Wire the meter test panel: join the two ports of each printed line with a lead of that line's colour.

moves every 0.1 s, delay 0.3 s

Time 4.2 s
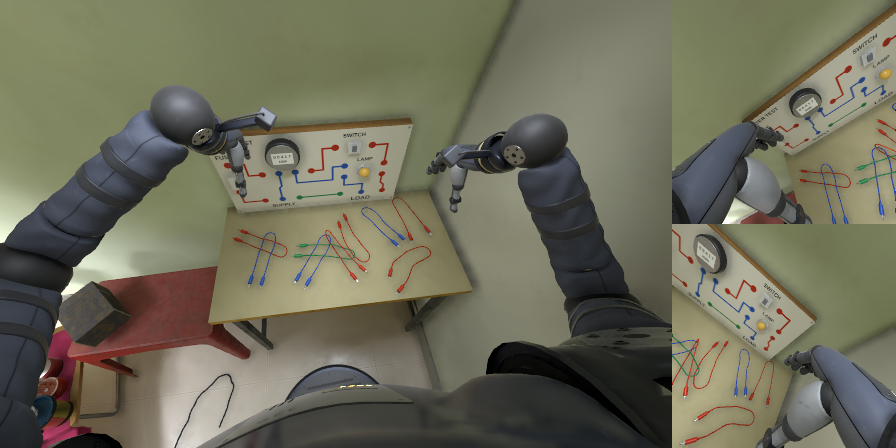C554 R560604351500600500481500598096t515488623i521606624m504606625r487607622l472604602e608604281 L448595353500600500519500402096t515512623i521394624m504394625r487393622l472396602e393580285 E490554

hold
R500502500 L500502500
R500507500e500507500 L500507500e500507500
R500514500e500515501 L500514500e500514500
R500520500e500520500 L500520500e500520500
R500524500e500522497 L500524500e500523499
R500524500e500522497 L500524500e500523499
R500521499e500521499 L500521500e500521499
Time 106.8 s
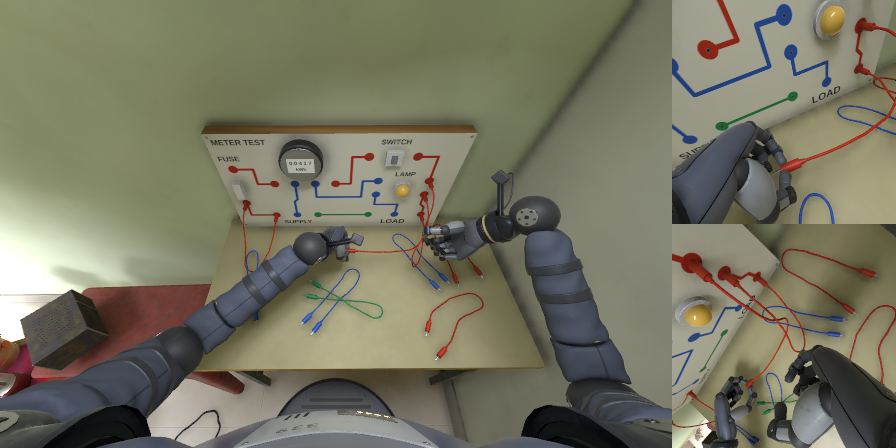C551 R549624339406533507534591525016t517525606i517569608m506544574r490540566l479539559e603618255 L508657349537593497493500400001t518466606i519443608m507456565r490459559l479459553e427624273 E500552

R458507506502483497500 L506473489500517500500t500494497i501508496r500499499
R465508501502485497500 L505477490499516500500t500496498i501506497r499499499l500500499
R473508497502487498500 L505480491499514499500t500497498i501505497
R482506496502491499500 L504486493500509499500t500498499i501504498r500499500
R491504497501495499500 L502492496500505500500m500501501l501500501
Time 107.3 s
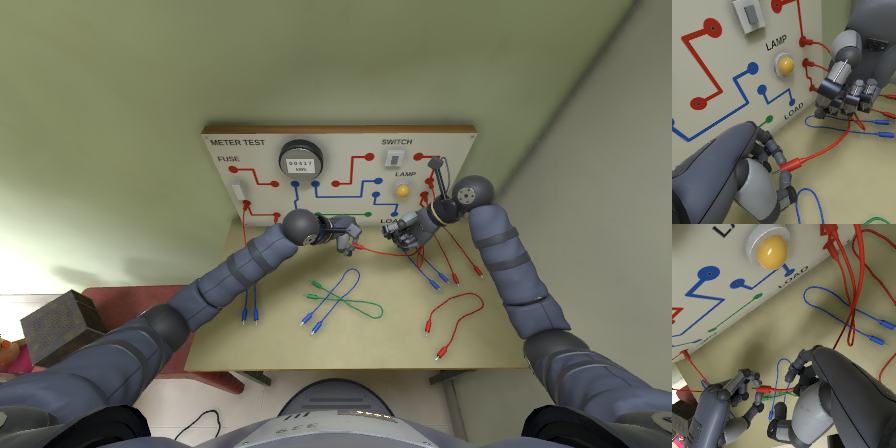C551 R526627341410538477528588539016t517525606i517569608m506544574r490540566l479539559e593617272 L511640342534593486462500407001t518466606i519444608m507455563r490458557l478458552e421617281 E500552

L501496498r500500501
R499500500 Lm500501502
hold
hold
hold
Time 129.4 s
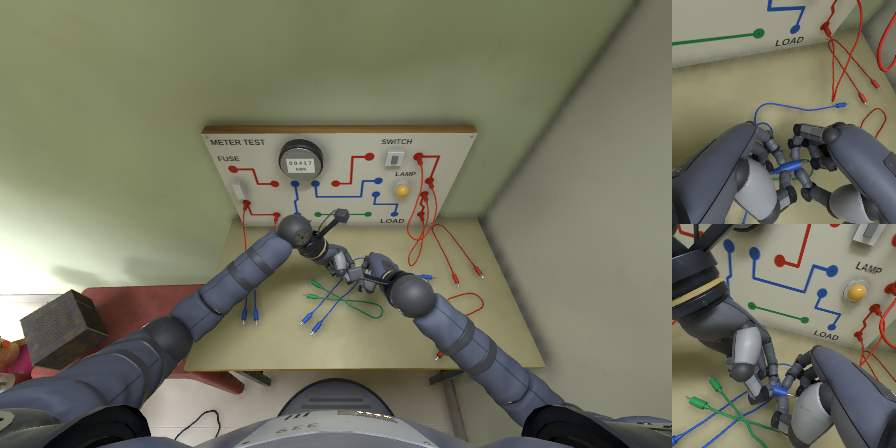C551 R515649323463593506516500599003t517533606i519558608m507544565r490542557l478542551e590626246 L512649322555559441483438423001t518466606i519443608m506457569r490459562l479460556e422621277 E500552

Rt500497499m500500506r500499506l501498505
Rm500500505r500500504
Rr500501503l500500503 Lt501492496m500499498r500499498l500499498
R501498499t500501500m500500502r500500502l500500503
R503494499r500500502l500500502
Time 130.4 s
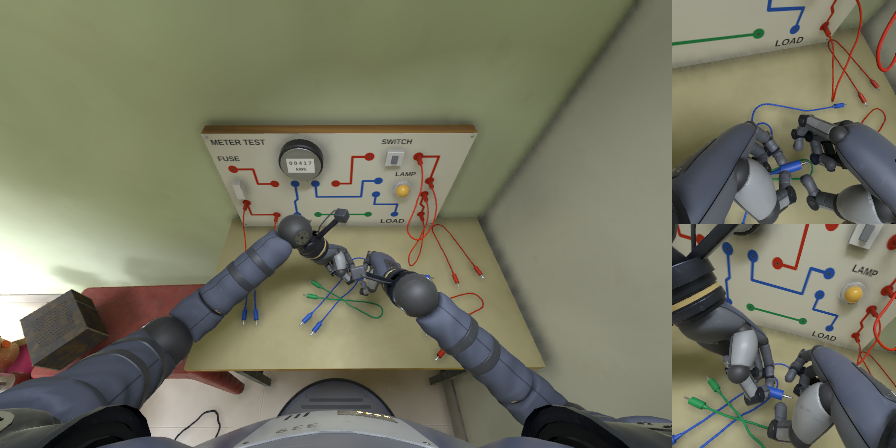C551 R516647323463593506516500599017t517525606i518569607m507544574r490540565l478539559e591626247 L512649322556559441483438423001t517466606i519444608m506456563r490458556l478458551e422621277 E500552

R534482508493510490500e504493523 L476502509499488501500
R535483508493511492500 L476502512499485501500
R534484507495510496500 L480501514499483501500
R530488506498509503500 L484501514499482501500
R526491506501507509500 L486501514499482502500
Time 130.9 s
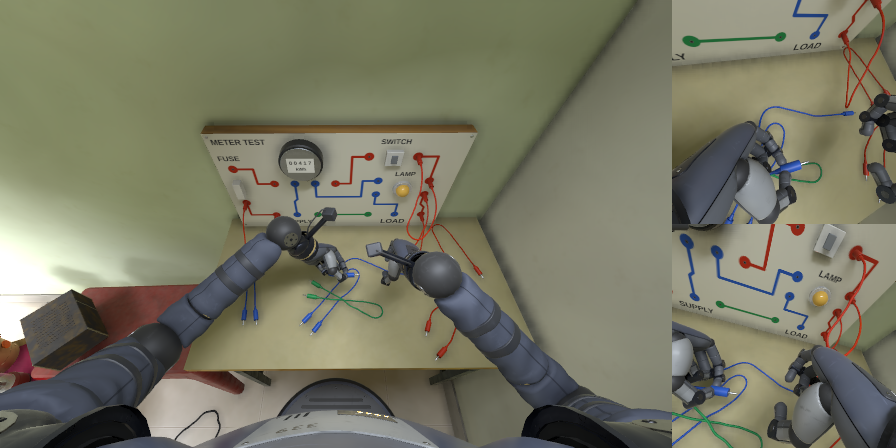C551 R529638325473596503526504597016t517525606i518569607m507544574r490541566l479539559e594623254 L506650324560559446490438422001t517466606i519444608m506456563r490458556l478458551e417621273 E500552

R523494505503506513500 L486501514499482502500
R522494504505506515500 L486500514499482501500
R522494504506506516500 L486500513499482501500
R522494504505506516500 L487500513499482502500
R521495504505506516500 L488501513499482502500
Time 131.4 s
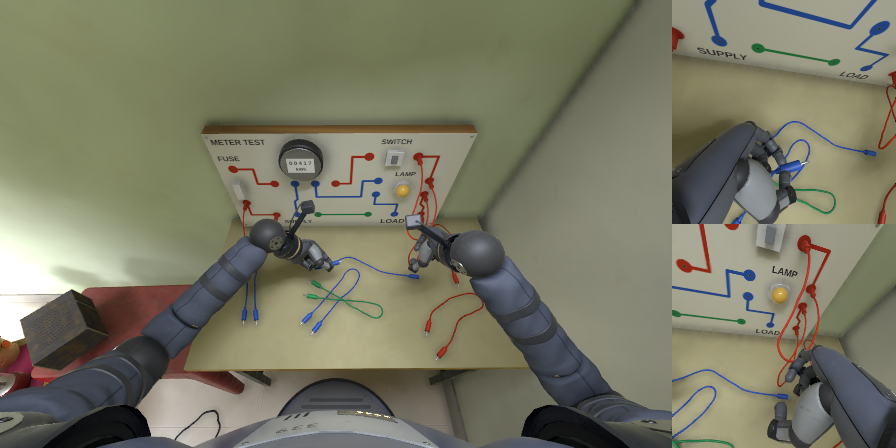C551 R547630329467594504542511590016t517525606i518569607m507544574r490541566l479539559e601620251 L496650333574560469520437425001t517466606i519444608m506456563r490458556l478458551e414622268 E500552

R519496504505506514500e505496474 L487501513499481501500
R514497503503504510500 L487502513499481501500
R509497502502503507500 L487504513499482502500
L487505513499482502500
L487505513499482501500
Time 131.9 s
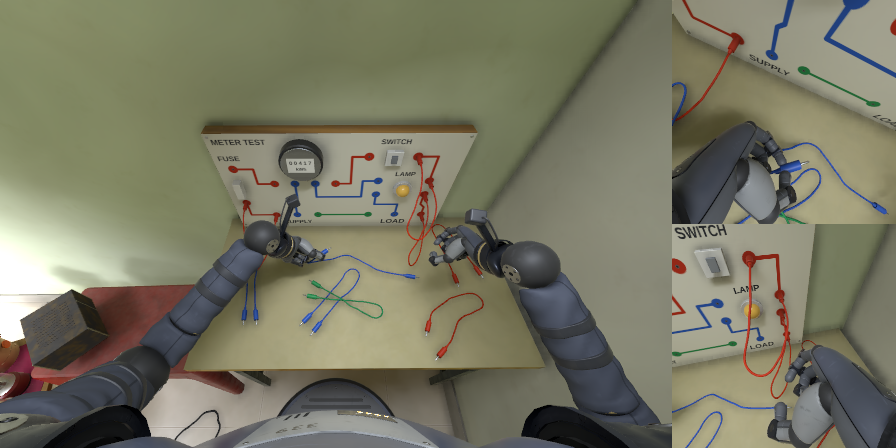C551 R557627332442580517548516587016t517525606i518569607m507544574r490541566l479539559e606618235 L489651342579561495545436438001t517466606i519444608m506456563r490458556l478458551e415624265 E500552

L487506513499482501500
L487507513499482502500
L486507514499482502500e509502502
L486507515499482502500e509501503
R500500500 L484507517499482502500
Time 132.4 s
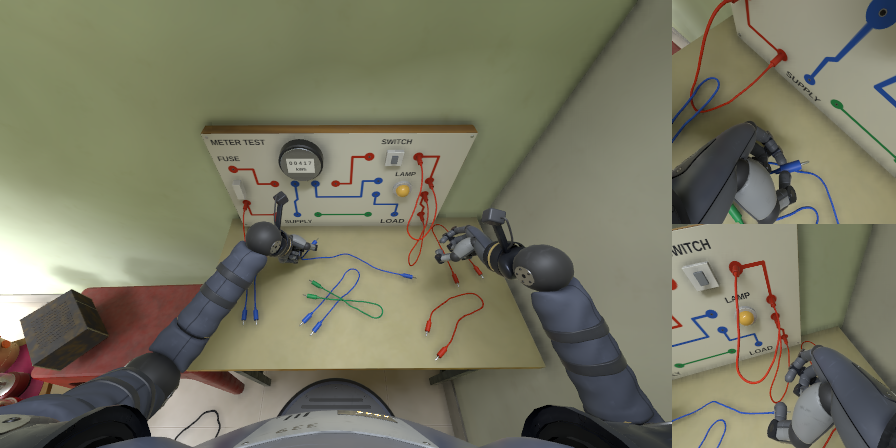C551 R560626332438575520549517586016t517525606i518569607m507544574r490541566l479539559e606617232 L482653350575563520565436459001t517466606i519444608m506456563r490458556l478458551e420626263 E500552

L484507519499482501500
L486506522499482501500
L490505525499484501500e510495519
L492504526499485502500e505490524
L493503525500487502500e508490523
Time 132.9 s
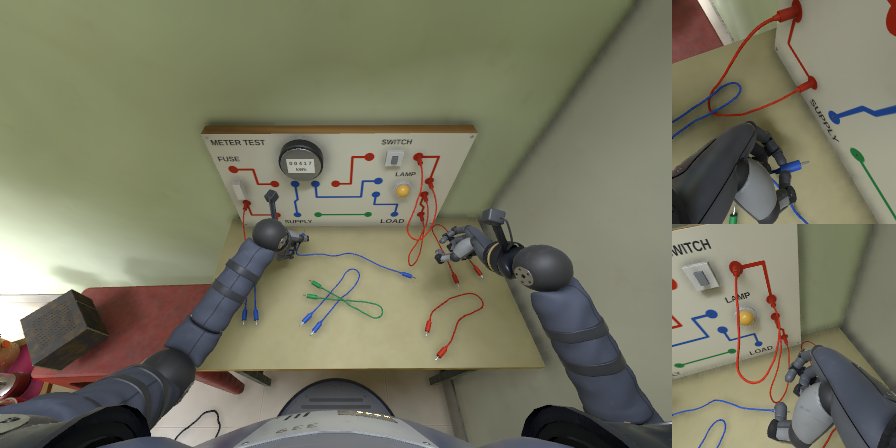C551 R560626332438576520549517586016t517525606i518569607m507544574r490541566l479539559e606617232 L473658359562566543576437484001t517466606i519444608m506456563r490458556l478458551e426627265 E500552

L496501519500490501500e510494516
L498500511500494500500
L500500505500497500500
L500500502
hold
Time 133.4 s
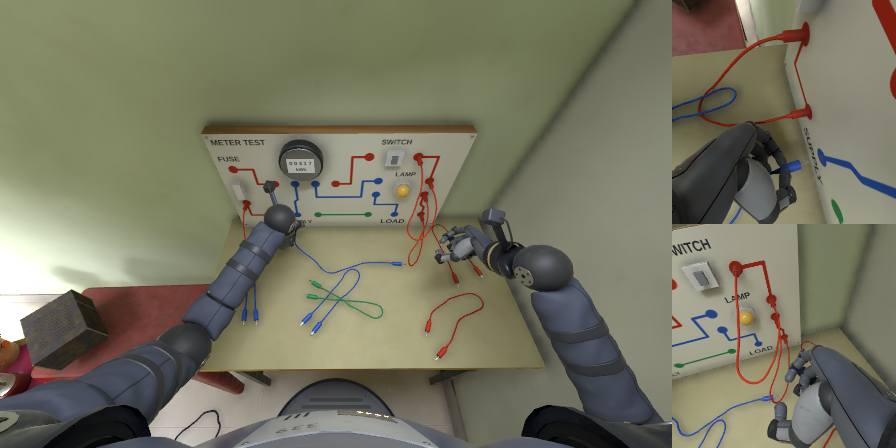C551 R560626332438576520549517586016t517525606i518569607m507544574r490541566l479539559e606617232 L468660373548567556579439505001t517466606i519444608m506456563r490458556l478458551e431623275 E500552

hold
hold
L500501501500501500500
L500502503501502500500
L500501506501502500500
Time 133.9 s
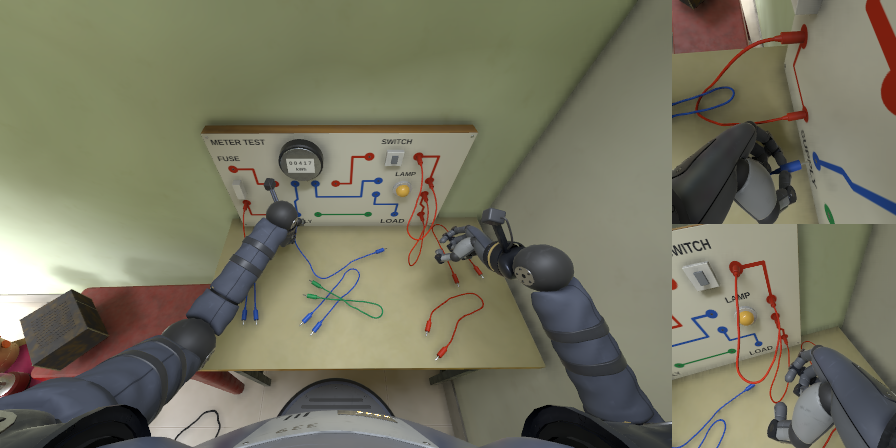C551 R560626332438576520549517586016t517525606i518569607m507544574r490541566l479539559e606617232 L468660374547567557579439508001t517466606i519444608m506456563r490458556l478458551e432623277 E500552

L500501507501502500500
L500500507
L499500506
L500499505
L500499504
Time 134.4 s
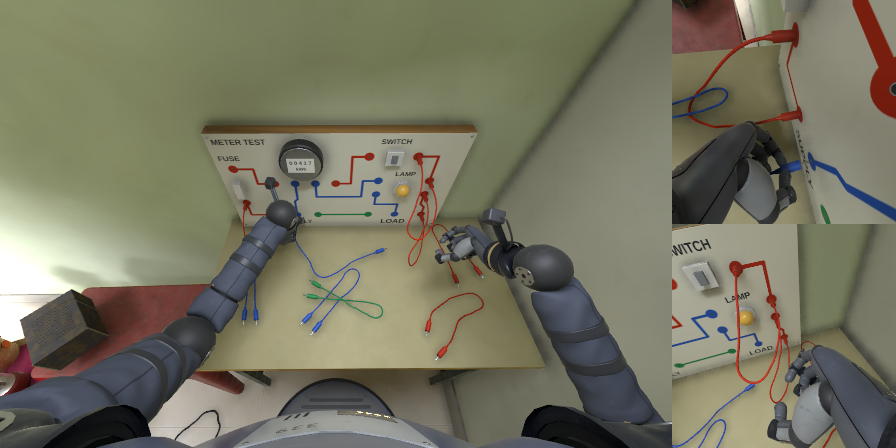C551 R560626332438576520549517586016t517525606i518569607m507544574r490541566l479539559e606617232 L468660377548567557579439504001t517466606i519444608m506456563r490458556l478458551e432622278 E500552

hold
L500499502
hold
hold
L500499503t502490495i502510494m500499500r499499500
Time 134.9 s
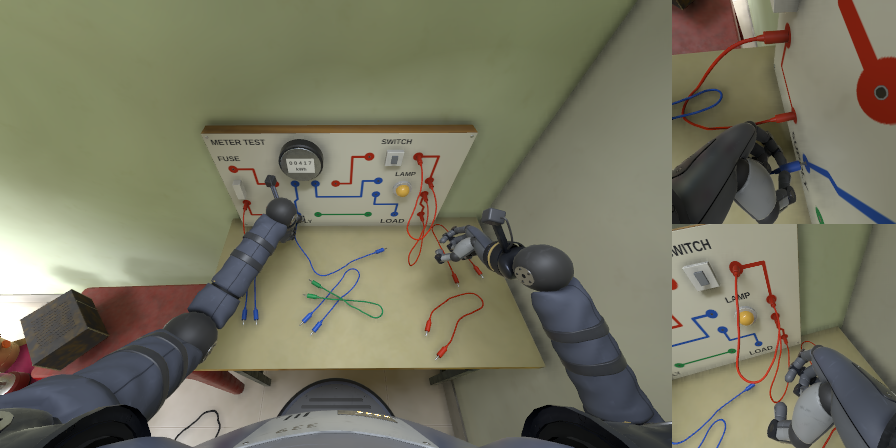C551 R560626332438576520549517586016t517525606i518569607m507544574r490541566l479539559e606617232 L468660379548567557579439504001t517466606i519444608m506456563r490458556l478458551e433622280 E500552

L500499504t502487493i503514492
L500499506t502486493i503514491
L500499506
L500498506t503486493
L500499507
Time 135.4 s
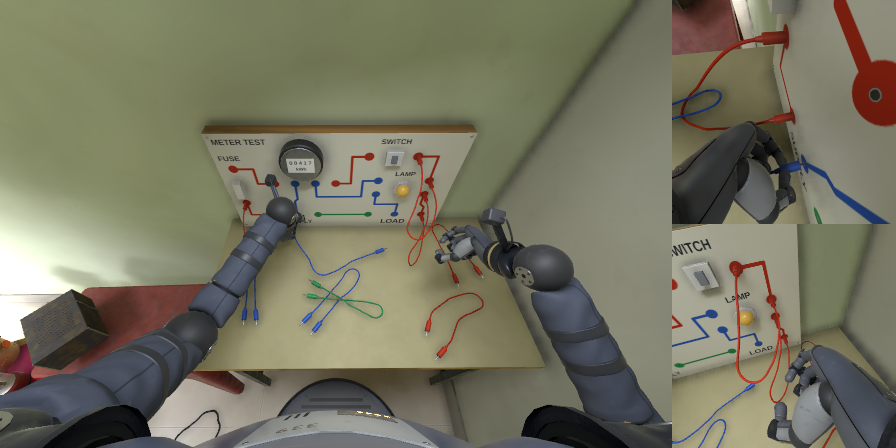C551 R560626332438576520549517586016t517525606i518569607m507544574r490541566l479539559e606617232 L468660379548567557579439504001t517466606i519444608m506455563r490457556l478458551e433621280 E500552

L500499508
L500498509
L500498509
L500499508
hold
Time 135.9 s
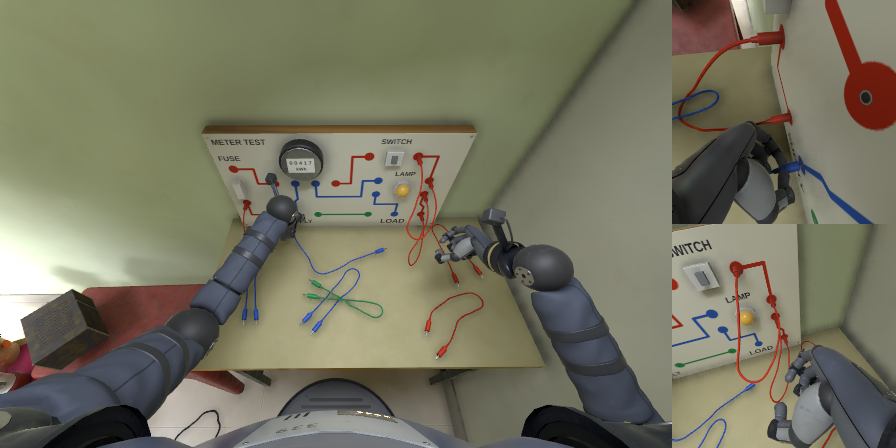C551 R560626333438576520549517586016t517525606i518569607m507544574r490541566l479539559e606617233 L468660381548567557579439504001t516465606i519444608m506455563r490457556l478458551e433621282 E500552

hold
hold
L500499503
L500500499
hold
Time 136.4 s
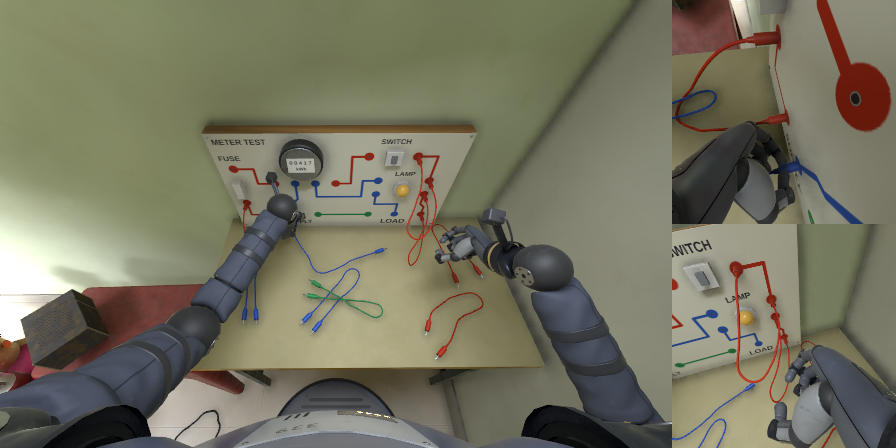C551 R560626333438576520549517586016t517525606i518569607m507544574r490541566l479539559e606617233 L468660382548567557579439504001t516465606i519444608m506455563r490457556l478458551e434620282 E500552

hold
hold
L500500500t501493497i501508496
Lt500500499i500501500
Lt500502500i500499500
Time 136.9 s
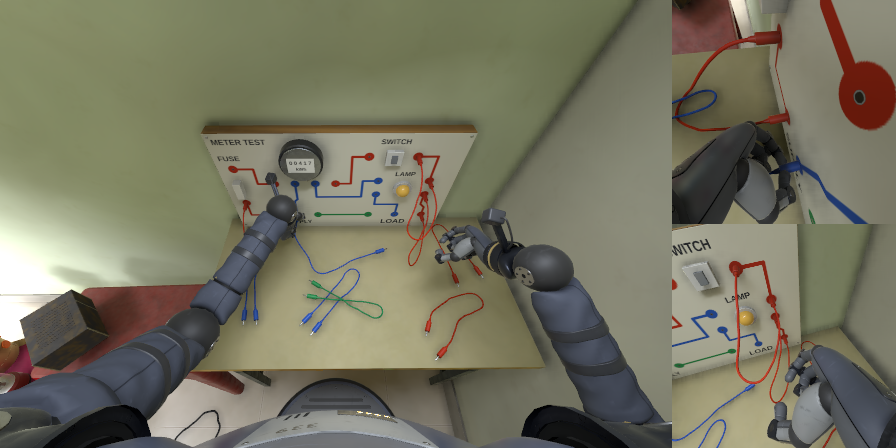C551 R560626332438576520549517586016t517525606i518569607m507544574r490541566l479539559e606617232 L468660381548567557579439504001t517465606i519444608m506455563r490457556l478458551e434621281 E500552

Lt500503501i500497500
Lt500504500i500496499
Lt500507499i499490499m500501503r500501502l500501501
Lt500509501i499489500m500501506r500503503l501503503
Lt500505500i499492500r500502506l500501504
Li499497500m500500506r500501504l500501503
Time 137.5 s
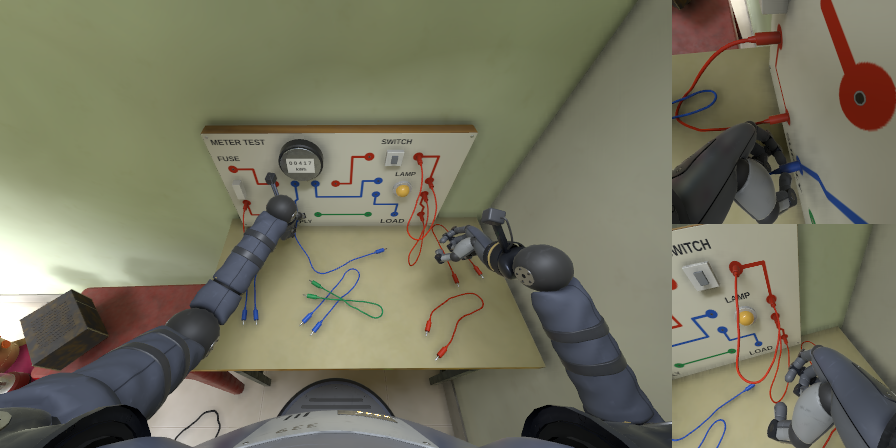C551 R560626332438576520549517586016t517525606i518569607m507544574r490541566l479539559e606617232 L468660381548567557579439504006t517469607i518441608m506455563r490457556l478458551e433621281 E500552

Lm500500505r500500503l500500502
L499500499t500499500m500501505r500500502l500500503
L499499497r500500502
L499499493r500500502l501499503
L499499488r500500502l501500502
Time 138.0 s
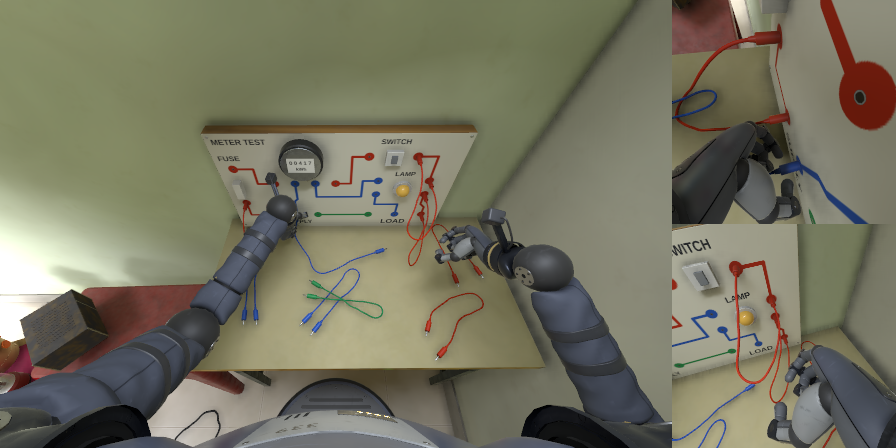C551 R560626332438576520549517586016t517525606i518569607m507544574r490541566l479539559e606617232 L468660381548567557579439504017t517476606i517431608m506456571r490460562l478460555e434621281 E500552

L498497485r500500502
L497496483r500500502e490505488
L496494481e488504487
L495490479500501501500
L500489481501504502500
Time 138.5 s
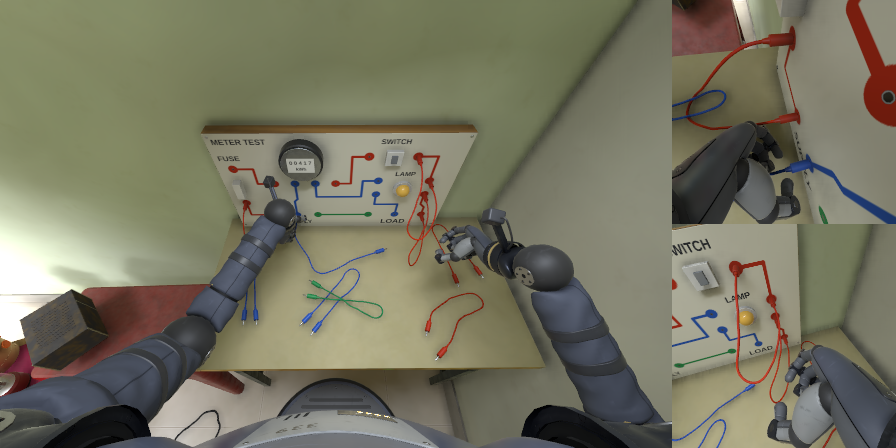C551 R560626332438576520549517586016t517525606i518569607m507544574r490541566l479539559e606617232 L467659376548567557579439504016t517475606i517431608m506457574r490460565l478460559e432623277 E500552

L508491485501508504500
L519494490501512506500
L527497495502515508500
L531499498502516508500
L532500498502516508500e506496510
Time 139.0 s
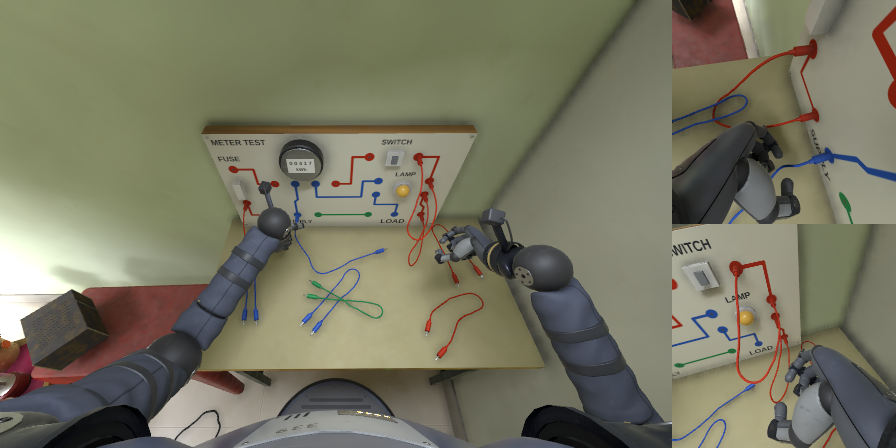C551 R560626332438576520549517586016t517525606i518569607m507544574r490541566l479539559e606617232 L467655367549567556581441500016t517475606i517431608m506457574r490460566l478460559e427625271 E500552

L532499497503516508500e506496511
L531499497503517509500
L532500497502517509500
L532500497502516508500
L532502497503516507500
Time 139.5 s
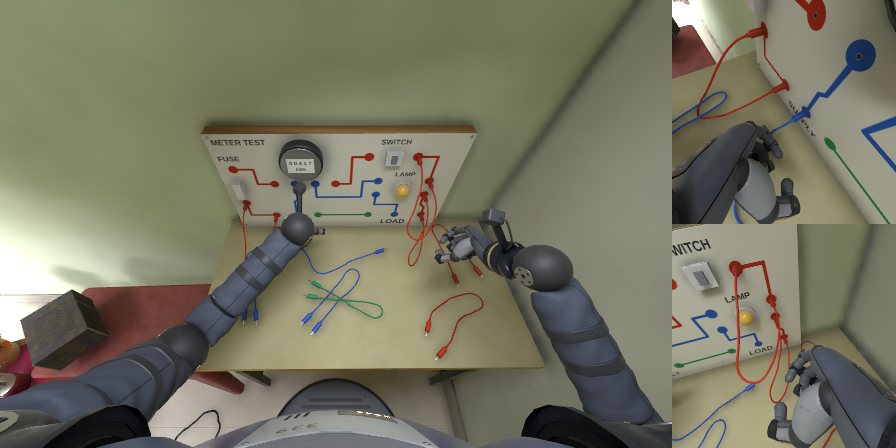C551 R560626332438576520549517586016t517525606i518569607m507544574r490541566l479539559e606617232 L483654364553574542585455472016t517475606i517431608m506457574r490460566l478460559e430624275 E500552

L532506497505516507500e509496508
L532509497506516506500
L531511497506516505500
L533510497507516505500
L534507497507516505500
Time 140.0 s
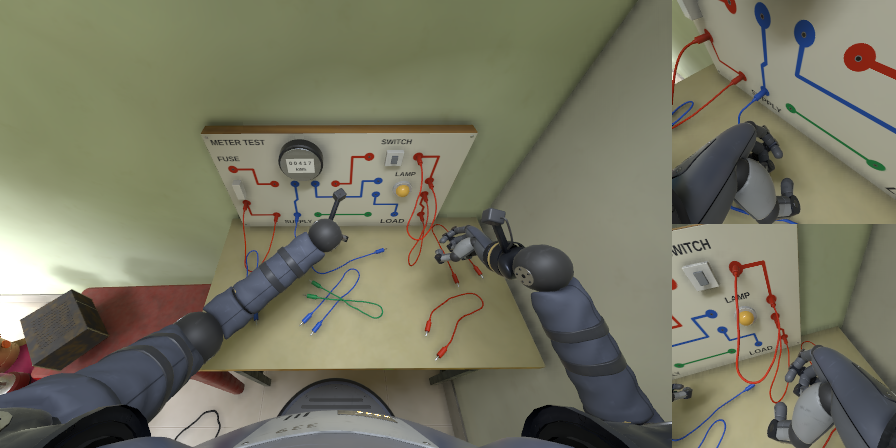C551 R560626332438576520549517586016t517525606i518569607m507544574r490541566l479539559e606617232 L501656362552580531578471444016t517475606i517431608m506457574r490460566l478460559e436622280 E500552

L534505497507517505500e512495508
L534503497507517505500e512494509
L532507498507515505500e514495507
L528515498506514505500
L521517498505512504500
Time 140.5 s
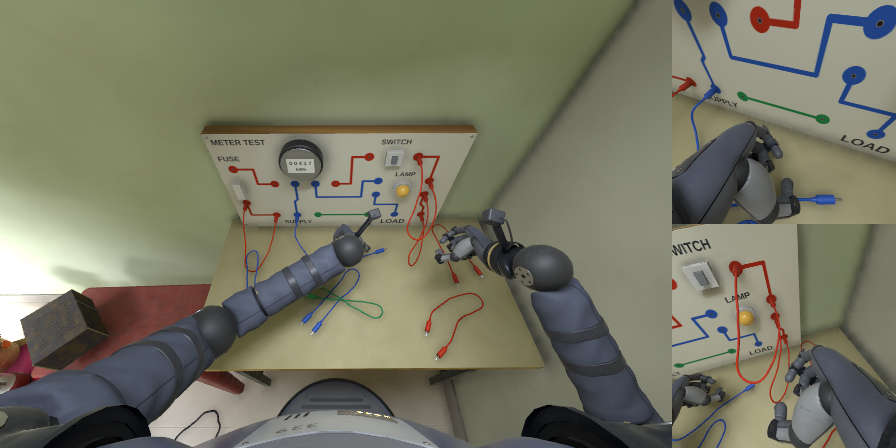C551 R560626332438576520549517586016t517525606i518569607m507544574r490541566l479539559e606617232 L519661360552582524559486420016t517475606i517431608m506457574r490460566l478460559e442620283 E500552

L512513498503508502500
L506507499502505501500
L502503499
hold
hold
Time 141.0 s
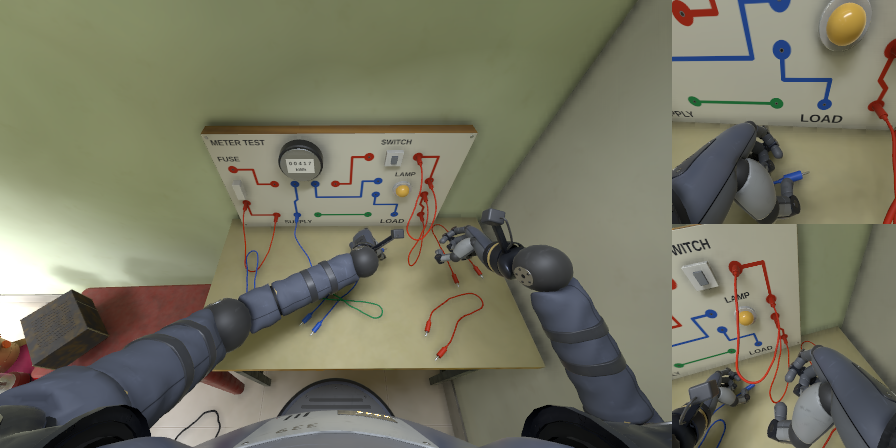C551 R559626332438576520549517586016t517525606i518569607m507544574r490541566l479539559e606617232 L532667359551584520539499408016t517475606i517431608m506457574r490460566l478460559e448619285 E500552

hold
L499504501t501495500i501505500
L500509501
L500513500500499500500i501505500
L500514499t500498500i500505500e503498502
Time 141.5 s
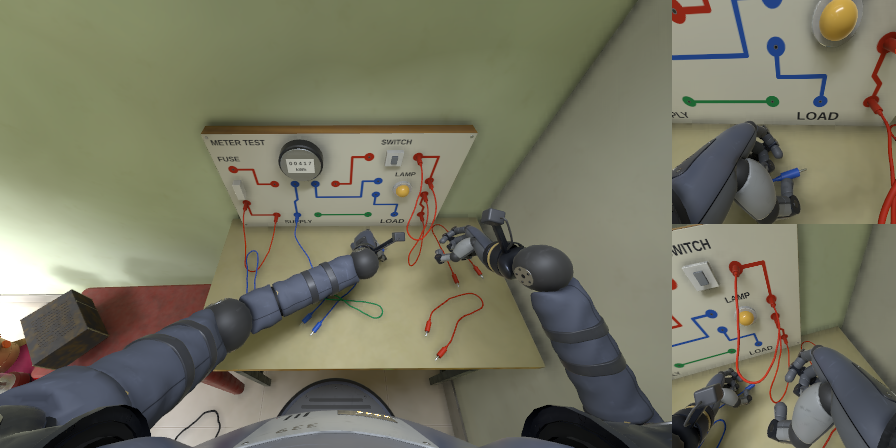C551 R560626332438576520549517586016t517525606i518569607m507544574r490541566l479539559e606617232 L533668359551584520537500407016t517475606i517431608m506457574r490460566l478460559e449619285 E500552

L500512499i500505500e500496506
L499509501t500499500i501505500e500496506
Lt500497500i501505500
Lt500496500i501505500
L500502500i500505500
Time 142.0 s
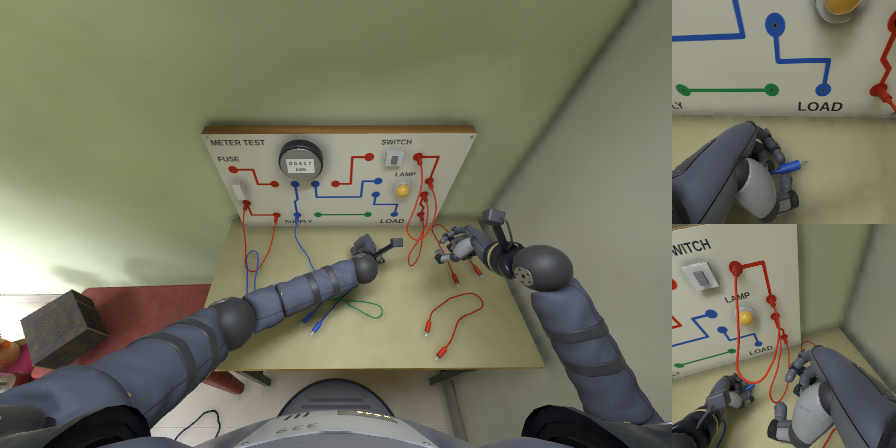C551 R560626332438576520549517586016t517525606i518569607m507544574r490541566l479539559e606617232 L533675359550584521538500407006t518470606i518439608m506457574r490460566l478460559e450618285 E500552

Lt499500500i500501500
Lt500497498i501504498m500500499r500500499
Lt500493497i501507496m500500497r500500497l500500498
Lt500491496i501508495l501500497
L500500499i501508496m500500497r500500497
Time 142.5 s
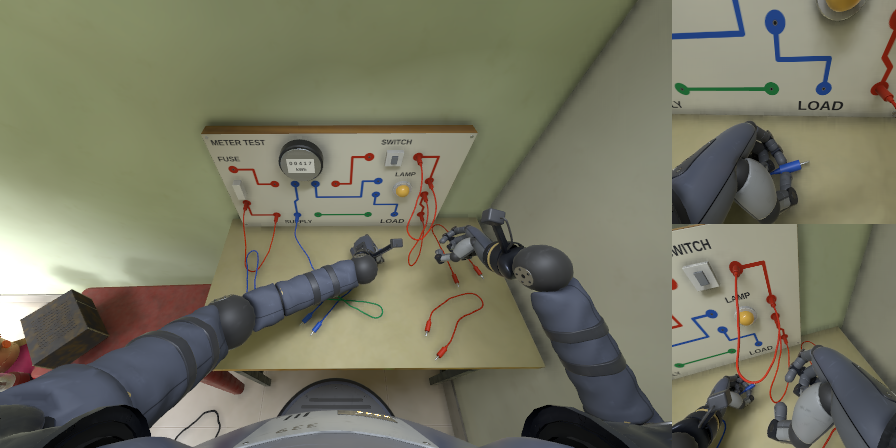C551 R560626332438576520549517586016t517525606i518569607m507544574r490541566l479539559e606617232 L533675359550584521538500407002t518468607i519443608m506457574r490460566l478460559e450618286 E500552

L499498499m500500497r500500497l501499498
L499491500499499498500t500494498i501507497m500500497l501500498
L498483501497499496500t500496499i501505498m500500497r500500497l500500498
L495477501495498493500t501497499m500500497l500500498
L491474501493496491500m500500497r500499498l500500498
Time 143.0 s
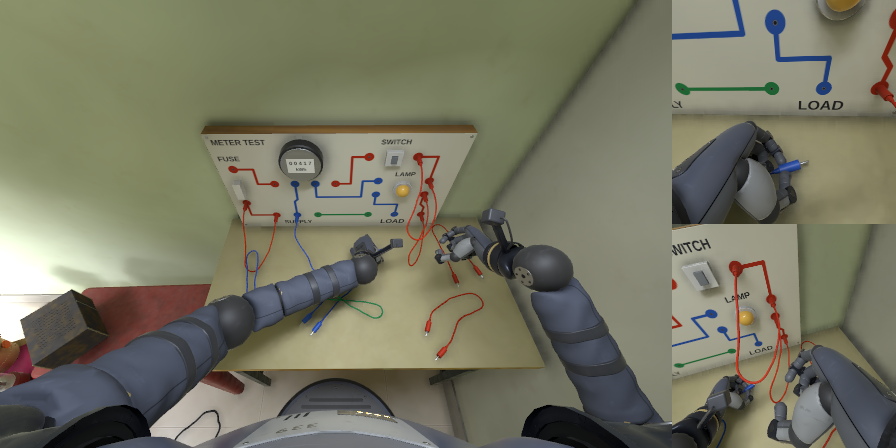C551 R560626332438576520549517586016t517525606i518569607m507544574r490541566l479539559e606617232 L533675359550584520538500407001t518466606i519444608m506457570r490460562l479460556e450618286 E500552

L488476501492495488500m500499498l500499498e479499503
L485480501491496487500t500497498
L482485501490495486500r500499499
L481487502490495485500
L481488501490495485500
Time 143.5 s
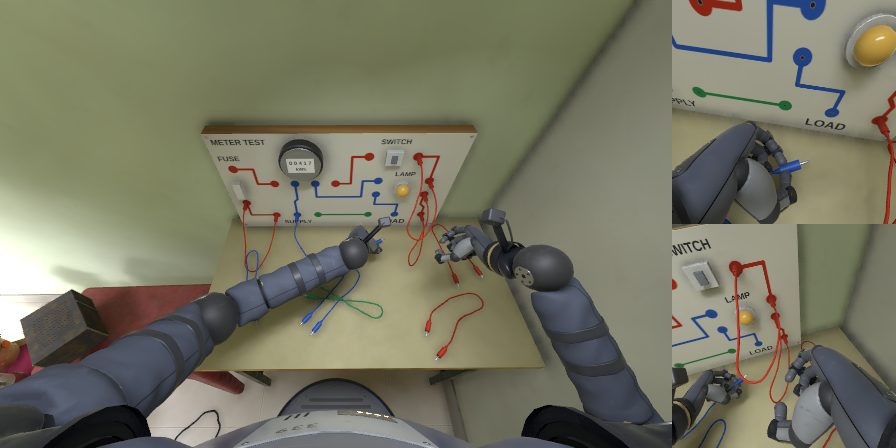C551 R560626332438576520549517586016t517525606i518569607m507544574r490541566l479539559e606617232 L530663359561578516542485410001t518466607i519444608m506456566r490459559l479460553e442617287 E500552

L481488502490495486500
L481489502489495486500
L481489501489495485500
L482488501490494485500e480498495
L483488501490494486500
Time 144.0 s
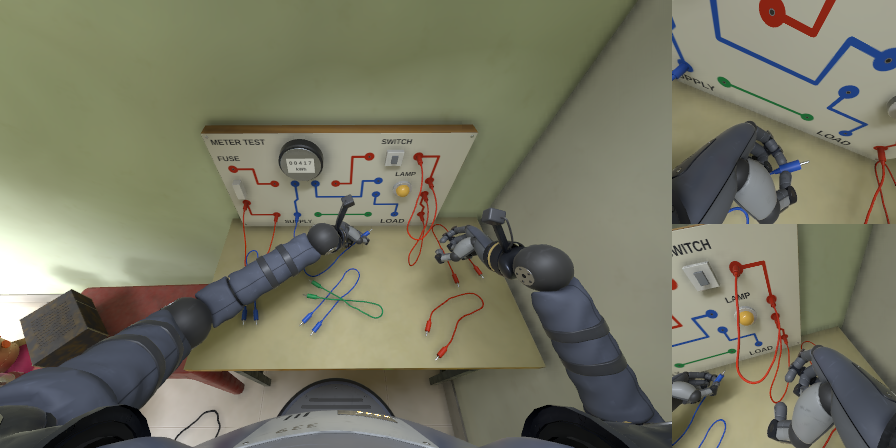C551 R560626332438576520549517586016t517525606i518569607m507544574r490541566l479539559e606617232 L521655360579561509542458420001t518466606i519444608m506456565r490459558l478459552e430618285 E500552

L483488502490495486500
L483488501490495485500
L483488501490495485500
L484488501490495485500
L483489501490495486500
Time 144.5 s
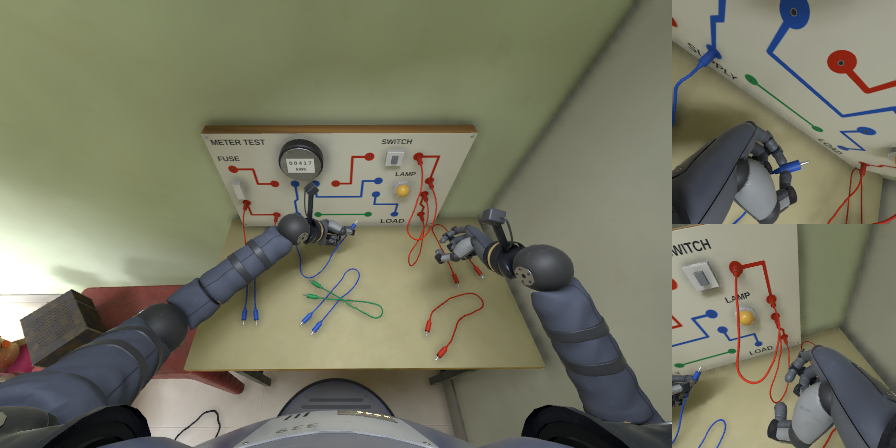C551 R560626332438576520549517586016t517525606i518569607m507544574r490541566l479539559e606617232 L510647360593536509533430436001t518466606i519444608m506456565r490459558l478459552e420617281 E500552

L483490501489495486500
L483491501490495485500
L484492501490495485500
L483492501490495485500
L483492501490495486500
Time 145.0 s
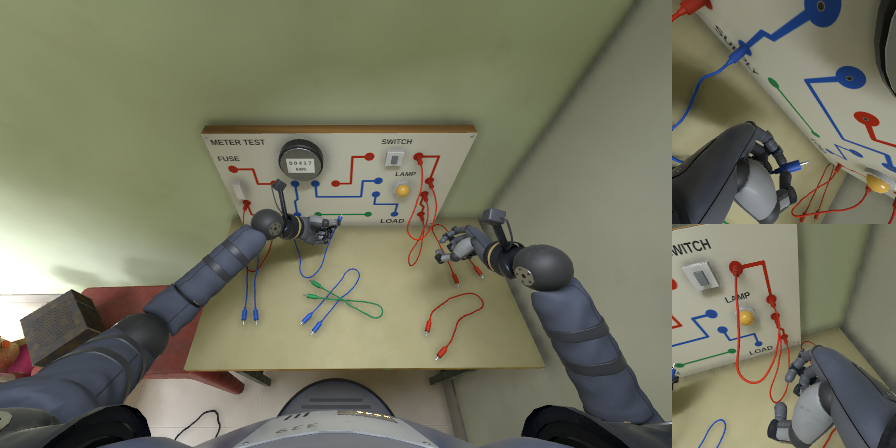C551 R560626332438576520549517586016t517525606i518569607m507544574r490541566l479539559e606617232 L502640361598512514517412455001t518466606i519444608m506456565r490459558l478459552e413617277 E500552

L483493501490495486500
L484492501490494485500
L484492500489494485500
L483491500489495486500
L482491501490495486500
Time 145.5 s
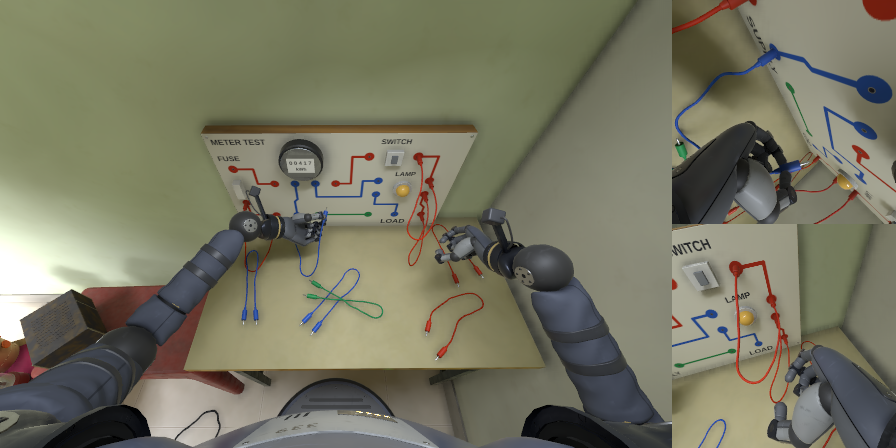C551 R560626332438576520549517586016t517525606i518569607m507544574r490541566l479539559e606617232 L493635362597490523497404471001t518466606i519444608m506456565r490459558l478459552e409618272 E500552

L481491501490495485500
L481491501490495485500
L481490502490494485500
L482490507490494485500
L484492513490495486500
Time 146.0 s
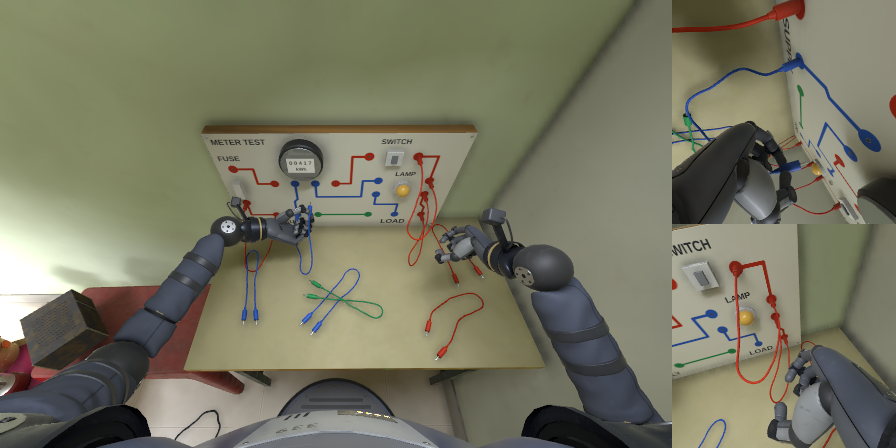C551 R560626332438576520549517586016t517525606i518569607m507544574r490541566l479539559e606617232 L483629363588470536472405489001t518466606i519444608m506456565r490459558l478459552e407620266 E500552

L487493519491495486500
L490494522491495487500
L493496518493497491500
L496497511496498494500
L497499505
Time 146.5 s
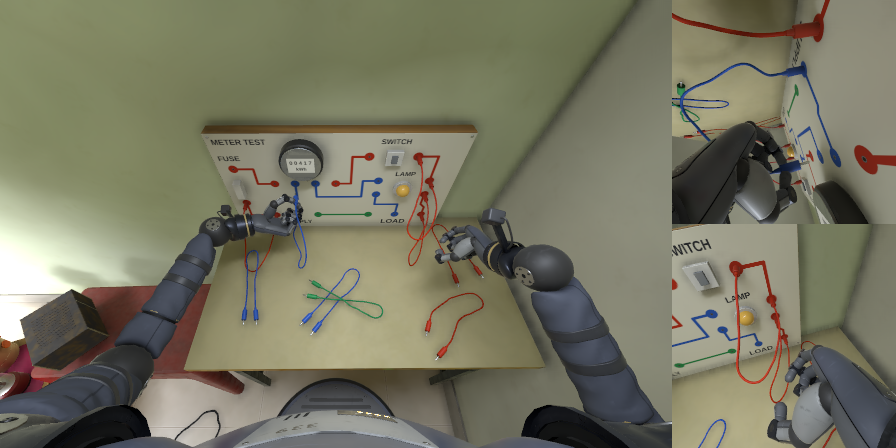C551 R560626332438576520549517586016t517525606i518569607m507544574r490541566l479539559e606617232 L473624370572455553445416502001t518466606i519444608m506456565r490459558l478459552e409621265 E500552

hold
hold
hold
L502499500501502500500
L503498501501505500500
L503498503501505500500
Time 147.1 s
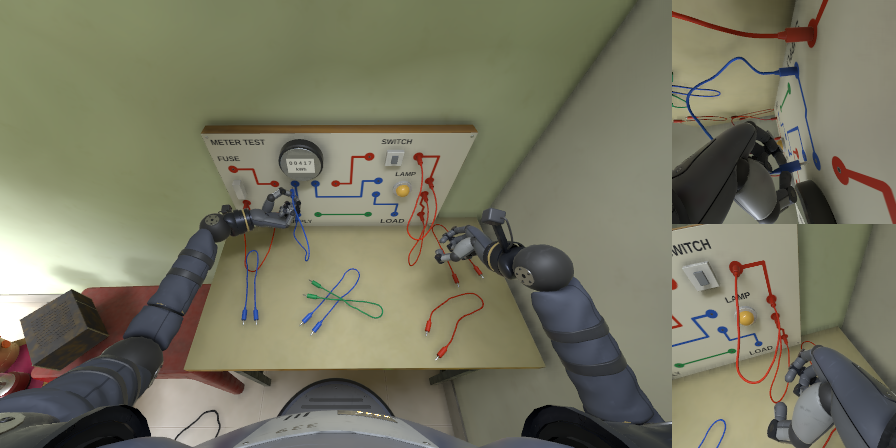C551 R560626332438576520549517586016t517525606i518569607m507544574r490541566l479539559e606617232 L471623374567453558439421505001t518466606i519444608m506456565r490459558l478459552e412621268 E500552

L502499505501504500500
L501500507
L500500507
L499500506
L499501505
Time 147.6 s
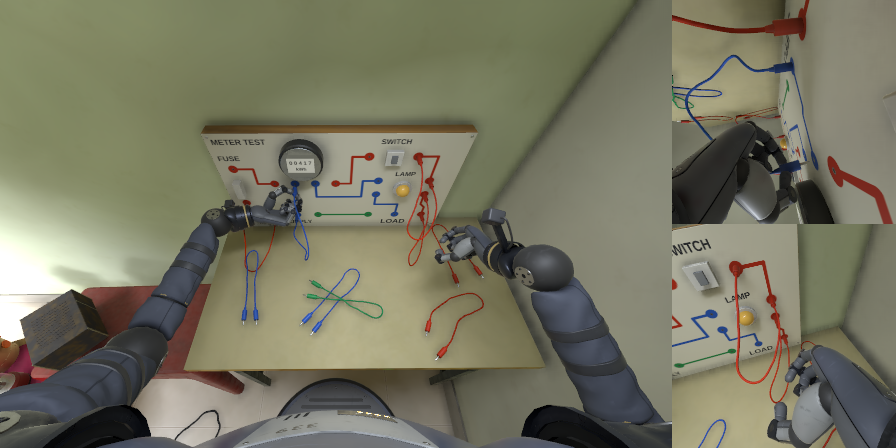C551 R560626332438576520549517586016t517525606i518569607m507544574r490541566l479539559e606617232 L472622376570452552439421508001t518466606i519444608m506456565r490459558l478459552e413620272 E500552

L498501504
L498501503t501496498r500499500
Lt501495498i501506497m500500499r500499499
Lt501494498i501507497
Lt501494497i501508496m500499498r499499498l500499499
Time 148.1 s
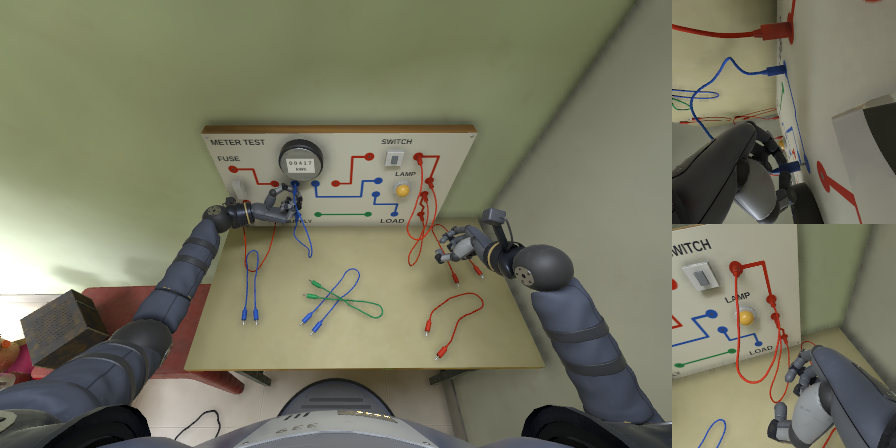C551 R560626332438576520549517586016t517525606i518569607m507544574r490541566l479539559e606617232 L472623378570452552440421508001t517466606i519443608m506456565r490459558l478459552e414619275 E500552

Lt502493497
Lt502490495i502511494
L499499502t502486493i503514491
L499500503
L498500504t502485492i503514491
L499500506
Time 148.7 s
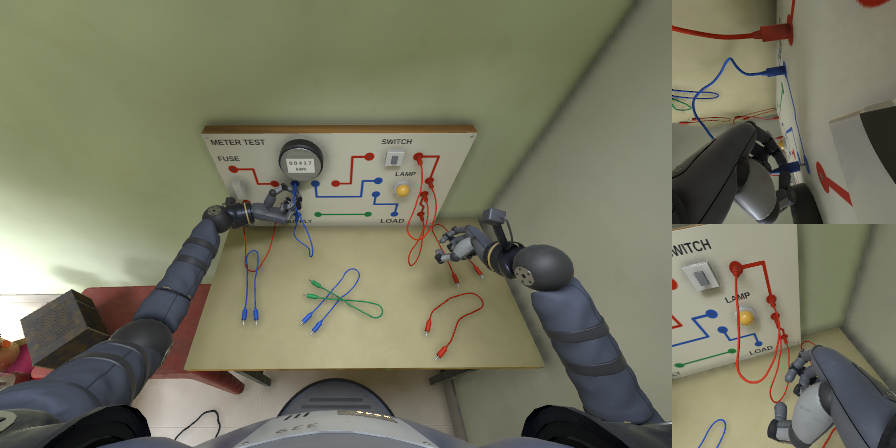C551 R560626332438576520549517586016t517525606i518569607m507544574r490541566l479539559e606617232 L471623379570452552440421508001t517466606i518444608m506455563r489457556l478458551e414619275 E500552

L499499508
L499499508
L498500508
L498500509
L498499510
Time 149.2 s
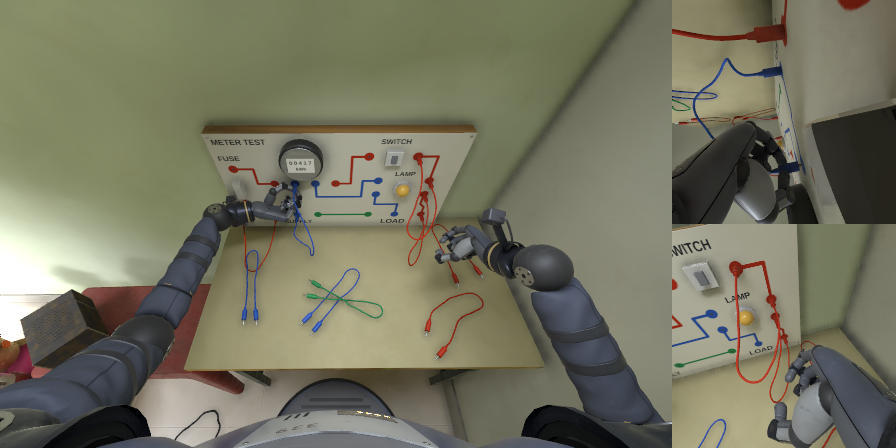C551 R560626333438576520549517586016t517525606i518569607m507544574r490541566l479539559e606617232 L471623380571452552440421508001t516465606i519444608m506455563r489457556l478458551e415618277 E500552

L498499510
hold
hold
hold
L499500502
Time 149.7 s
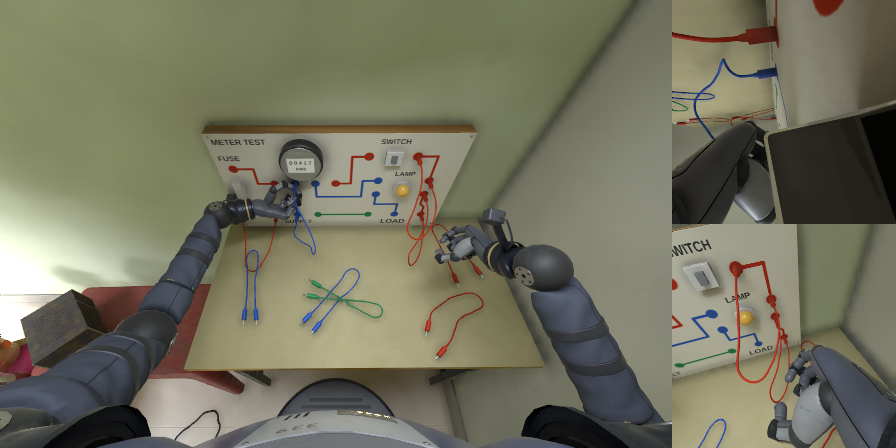C551 R560626333438576520549517586016t517525606i518569607m507544574r490541566l479539559e606617233 L471623382571452552440421509001t514465606i519444608m506455563r489457556l478458551e416617279 E500552

L500500500
L500500500
L500500500
hold
Lt504488494i503513493m500500499
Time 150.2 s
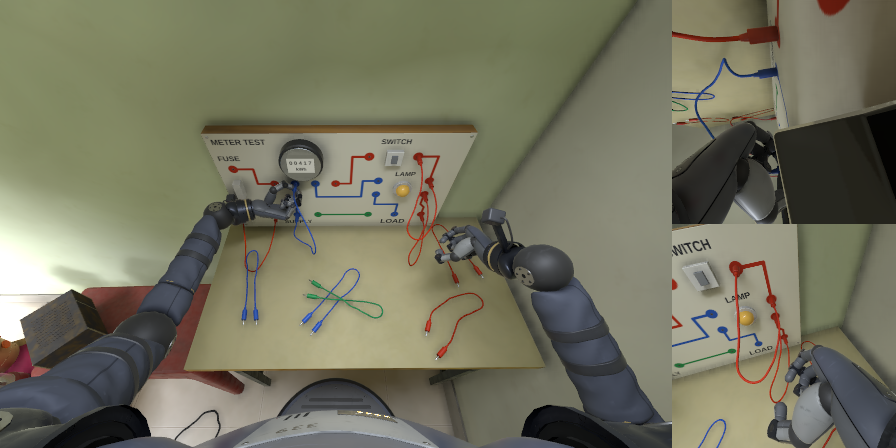C551 R560626332438576520549517586016t517525606i518569607m507544574r490541566l479539559e606617232 L471623381570452552440421508001t515465606i519444608m506455563r489457556l478458551e416618278 E500552

Lt503490495i502511494
Lt503494498i501505496m500500502r500501501l501501501
Lt502503499i500495499m500502507r501503504l501501503
Lt501506499i498488500m500501507r500502508l501502504
Lt501508501i498487500m500501509r500501508l501502507
Lt501508502r500500506
